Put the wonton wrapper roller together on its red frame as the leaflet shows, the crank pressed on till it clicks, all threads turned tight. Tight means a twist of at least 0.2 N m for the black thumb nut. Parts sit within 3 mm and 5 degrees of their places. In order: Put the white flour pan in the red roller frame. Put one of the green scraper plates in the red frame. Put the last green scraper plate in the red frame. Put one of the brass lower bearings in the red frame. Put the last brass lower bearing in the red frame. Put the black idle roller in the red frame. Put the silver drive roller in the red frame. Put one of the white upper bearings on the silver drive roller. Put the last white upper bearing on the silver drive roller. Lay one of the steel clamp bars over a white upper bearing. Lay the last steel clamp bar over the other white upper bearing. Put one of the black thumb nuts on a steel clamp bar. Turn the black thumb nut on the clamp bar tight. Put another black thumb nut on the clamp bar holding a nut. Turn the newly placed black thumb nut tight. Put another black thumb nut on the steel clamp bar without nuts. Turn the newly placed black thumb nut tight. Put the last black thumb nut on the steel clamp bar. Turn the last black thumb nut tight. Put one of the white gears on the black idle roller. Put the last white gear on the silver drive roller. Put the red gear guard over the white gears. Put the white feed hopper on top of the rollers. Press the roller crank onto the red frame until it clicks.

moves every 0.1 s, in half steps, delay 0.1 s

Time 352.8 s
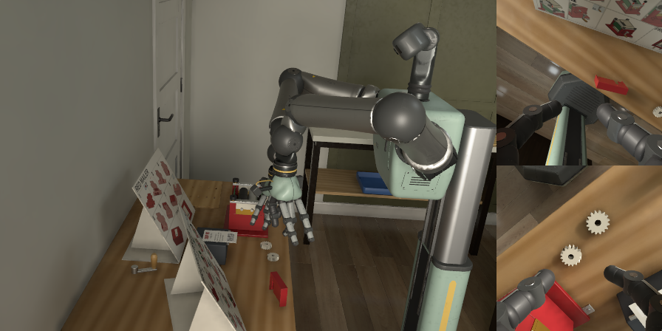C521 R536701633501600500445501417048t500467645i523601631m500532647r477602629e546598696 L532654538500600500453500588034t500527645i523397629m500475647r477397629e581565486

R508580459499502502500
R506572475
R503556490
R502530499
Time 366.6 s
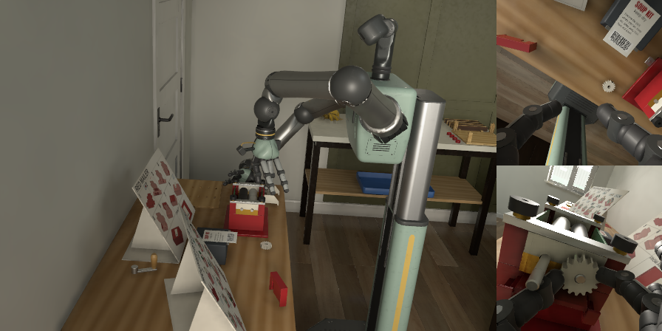C521 R510707722495499400410458505028t500477644i523578645m500523645r477577645e576646803 L522654611500600500453500588034t500527645i523397629m500475647r477397629e571565559

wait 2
Rt500519493m500470487
Rt500501500m500499500
Rt500499500m500500501
R502498499m500499500
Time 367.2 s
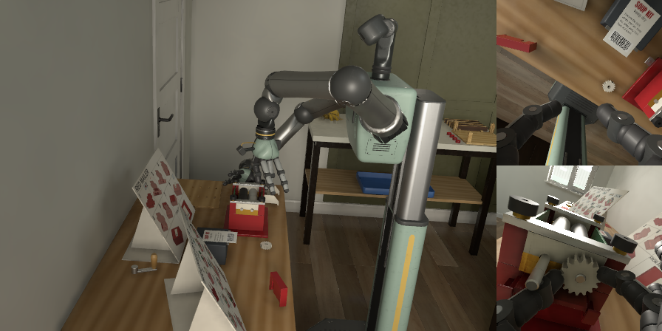C521 R510707722495499400410458505032t500475644i523578645m500525647r477577645e576646803 L522654611500600500453500588034t500527645i523397629m500475647r477397629e571565559

Rt500499499m500499499
Rt500499500i500502499m500500499r500502499
Rt500496500m500503499
Rt500496500
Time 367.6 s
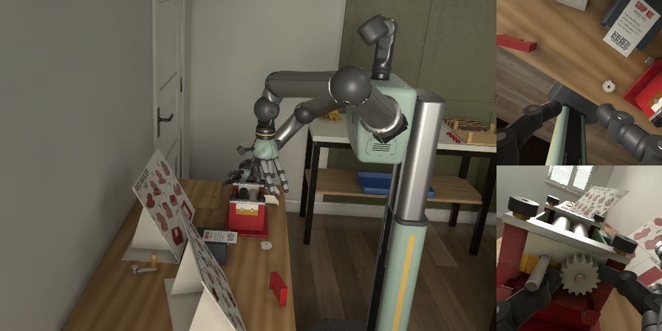C521 R510707722495499400410458505037t500473644i523579645m500527646r477578644e576646803 L522654611500600500453500588034t500527645i523397629m500475647r477397629e571565559

hold
Ri500511494m500502500r500510495
R502498507t500498501i500515491m500501501r500513493
R503498518i500515491m500501501r500517490
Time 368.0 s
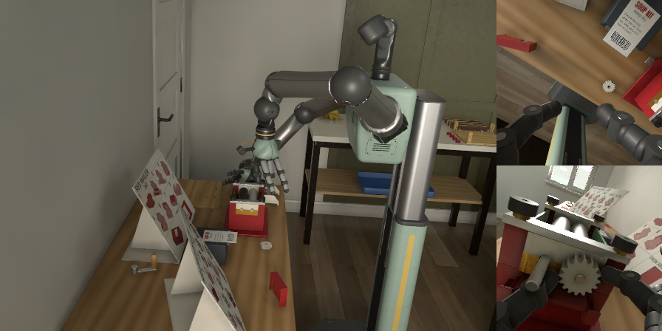C521 R510707722495500400410458505041t500470644i523588640m500529646r477586641e576646803 L522654611500600500453500588034t500527645i523397629m500475647r477397629e571565559

R503500530i500512491r500512492
R503500539i500509493r500510493
R502498540i500504496r500507495
R503498539
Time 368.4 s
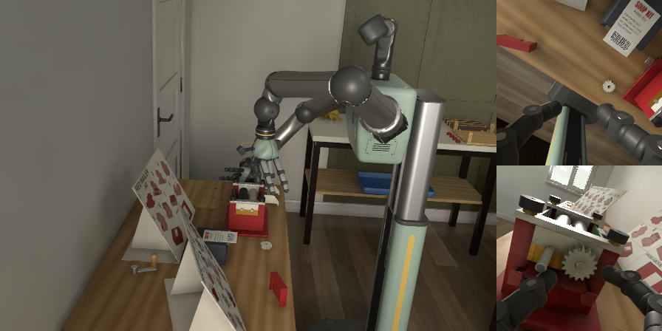C521 R510707730495500400410458505043t500469645i523600632m500530647r477601631e577646805 L522654611500600500453500588034t500527645i523397629m500475647r477397629e571565559

R504498528i500503497
R502498513r500502498
hold
hold
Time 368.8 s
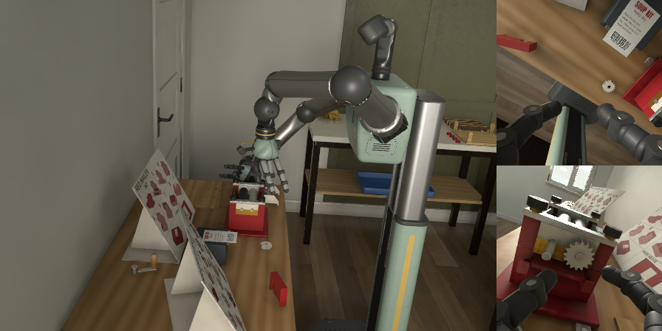C521 R510707734495499400410458505043t500469645i523602629m500530647r477601631e578646805 L522654611500600500453500588034t500527645i523397629m500475647r477397629e571565559

R501478498509500505500t500498500m500502500
R501456498520498510500
R502438501529498515500m500502500e487396542
R504430499533498516500
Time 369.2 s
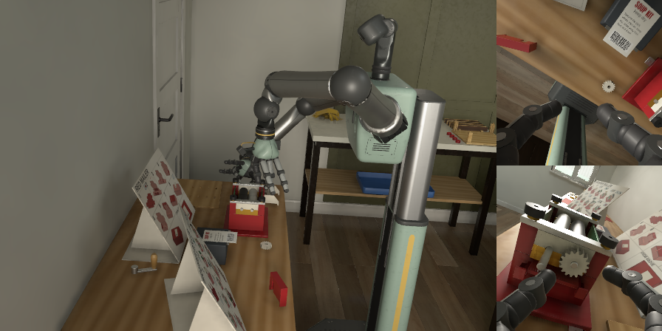C521 R510699733495512401413451498046t500467645i523602629m500531647r477601631e577632812 L522654611500600500453500588034t500527645i523397629m500475647r477397629e571565559

R503426497533496516500m500501500
R504426493535494517500
R510432480537494517500
R517440465537492515500
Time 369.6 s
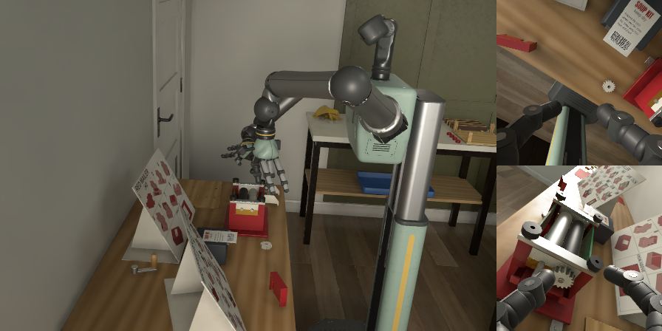C521 R511685732495537407420443482047t500467645i523602629m500532647r477601631e580610818 L522654611500600500453500588034t500527645i523397629m500475647r477397629e571565559

R523460451535490515500
R527474439535490515500
R530488434536488513500
R528492435536488513500
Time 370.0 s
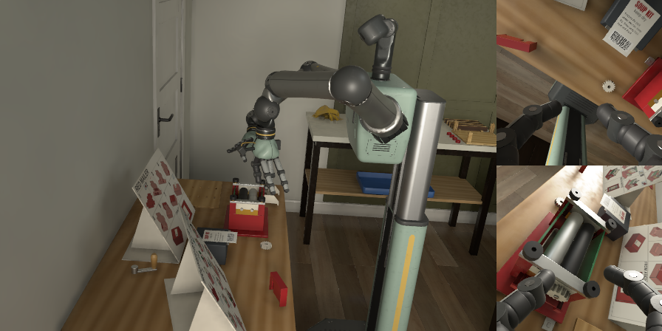C521 R516679720496560420428443460047t500467645i523602629m500532647r477601631e578601817 L522654611500600500453500588034t500527645i523397629m500475647r477397629e571565559

R528494435534488512500
R530494434534486512500
R530496434534486510500
R530496434534486510500
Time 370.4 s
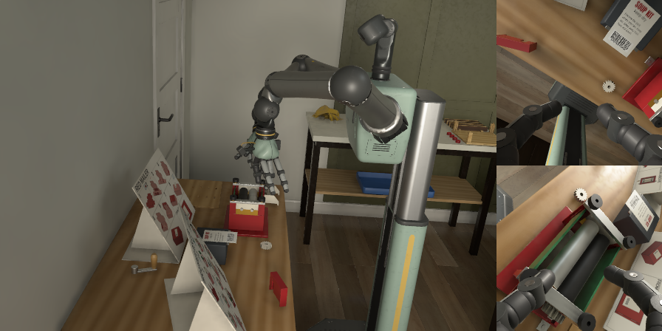C521 R522679706497579438438450440047t500467645i523602629m500532647r477601631e565593808 L522654611500600500453500588034t500527645i523397629m500475647r477397629e571565559

R530496434534484510500
R530496436533484508500
R532498435534482506500e426446379
R532498435536482507500e432444365
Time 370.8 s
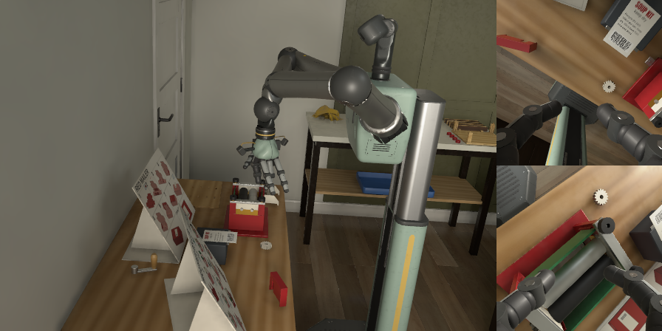C521 R529679691498592460450465421047t500467645i523602629m500532647r477601631e548582786 L522654611500600500453500588034t500527645i523397629m500475647r477397629e571565559

R530502436534482504500e445456356
R529512440533482502500e457470351
R523528453533482502500
R517542465533482502500
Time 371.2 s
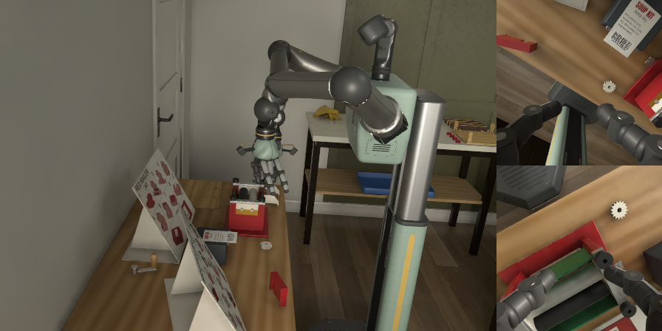C521 R534683679500599486462487409047t500467645i523602629m500532647r477601631e538575755 L522654610500600500453500588034t500527645i523397629m500475647r477397629e571565559

R512544483525486501500
R506536493518490501500
R502518501
R503504503502498501500
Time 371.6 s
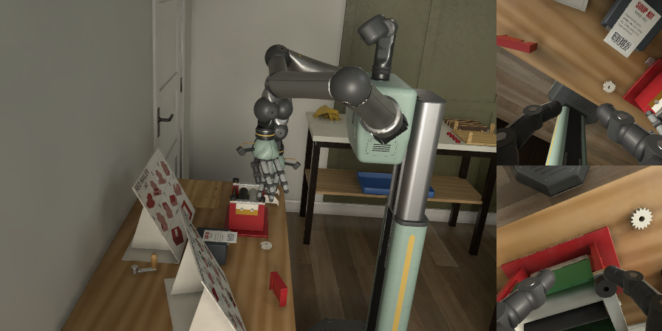C521 R535690676500600500469500405047t500467645i523602629m500532647r477601631e536577739 L522654610500600500453500588034t500527645i523397629m500475647r477397629e571565559

hold
R501498502500500500500
hold
B500501500
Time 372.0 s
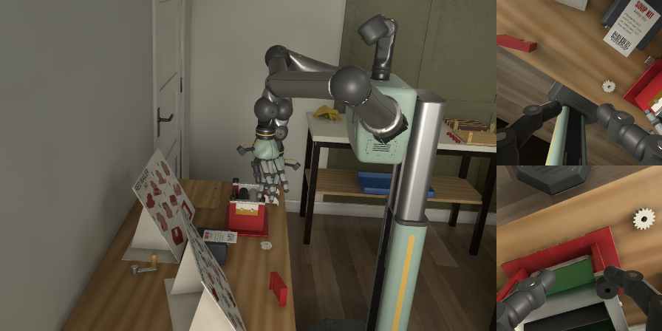C521 R535690676500600500469500405047t500467645i523602629m500532647r477601631e536577739 L522654610500600500453500588034t500527645i523397629m500475647r477397629e571565559

B496509500
B489522500
B482535500
R509496490 B478542500
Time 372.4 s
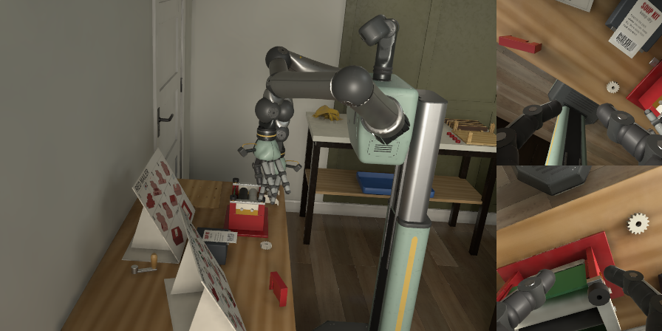C521 R539691670500600499469500405047t500467645i523602629m500532647r477601631e540577730 L525654604501600499453501588034t500527645i523397629m500475647r477397629e575565550

B479541500
B484531500
B492517500
hold
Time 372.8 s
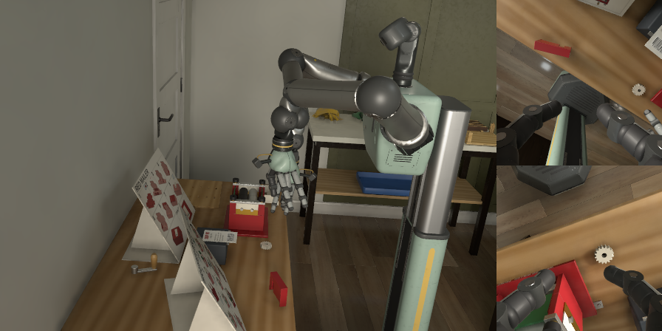C521 R547690651499600501469501405047t500467645i523602629m500532647r477601631e547577716 L534654585500600501453499588034t500527645i523397629m500475647r477397629e581565536

hold
hold
hold
hold
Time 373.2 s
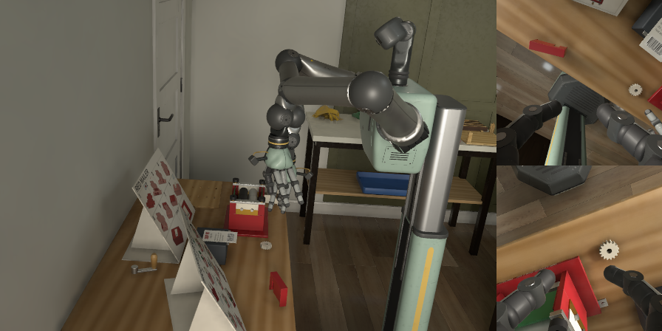C521 R545691656500600500469500405047t500467645i523602629m500532647r477601631e546577717 L531654590501600499454501589034t500527645i523397629m500475647r477397629e581565537

hold
hold
hold
hold
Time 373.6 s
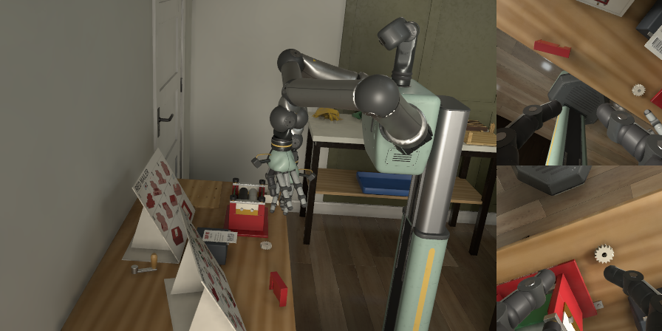C521 R546690654500600500469500405047t500467645i523602629m500532647r477601631e547577717 L532654588500600500453500588034t500527645i523397629m500475647r477397629e581565536

R499502502
R488522490 L504498499
R473546479
R460564473
